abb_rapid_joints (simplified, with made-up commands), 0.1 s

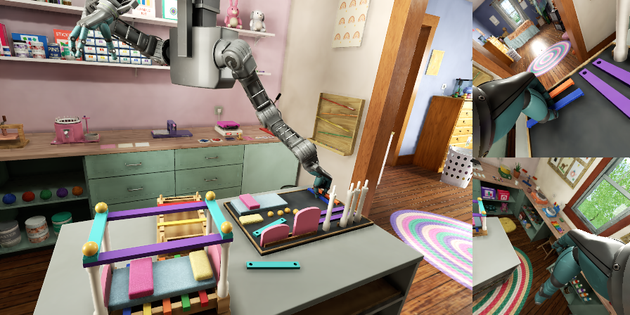R joints 112 15 -91 92 -105 86 -102, 544 49 517, 0 0 -100, 100 0 0, 96, tips 15 -12 123, 21 106 124, 4 106 125, -13 107 122. L joints -35 13 53 94 -2 -86 99, 5 692 23, 1 0 -100, 82 -57 0, 2, tips 15 -35 125, 16 -60 125, 7 -44 66, -10 -41 59. Torso joints 605. Base. Camera 1006 909 507, -79 -51 -34, -56 82 6
T_ROB_R: MoveAbsJ [112.0,15.0,-91.1,92.4,-104.6,85.7,-101.9], v10, fine, tool0;
T_ROB_R: g_MoveTo 96.0;
T_ROB_R: Set_thumb [14.9,-12.0,123.1];
T_ROB_R: Set_index [21.1,105.6,124.2];
T_ROB_R: Set_middle [3.9,106.3,125.3];
T_ROB_R: Set_ring [-12.6,106.7,121.6];
T_ROB_L: MoveAbsJ [-35.2,12.6,53.3,94.3,-1.6,-86.2,98.8], v10, fine, tool0;
T_ROB_L: g_MoveTo 1.7;
T_ROB_L: Set_thumb [15.2,-35.0,124.8];
T_ROB_L: Set_index [15.6,-59.7,125.2];
T_ROB_L: Set_middle [6.7,-43.7,66.3];
T_ROB_L: Set_ring [-9.6,-41.1,58.7];
Set_torso [604.7];
Set_base [0.0,0.0,0.0];

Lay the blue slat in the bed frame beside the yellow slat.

T_ROB_L: MoveAbsJ [-35.8,12.8,53.4,95.2,-1.2,-86.9,98.8], v40, fine, tool0;
T_ROB_L: g_MoveTo 0.3;
T_ROB_L: Set_thumb [15.9,-43.0,122.7];
T_ROB_L: Set_index [16.5,-52.8,122.7];
T_ROB_L: Set_middle [6.7,-43.6,65.3];
T_ROB_L: Set_ring [-9.6,-41.5,58.4];
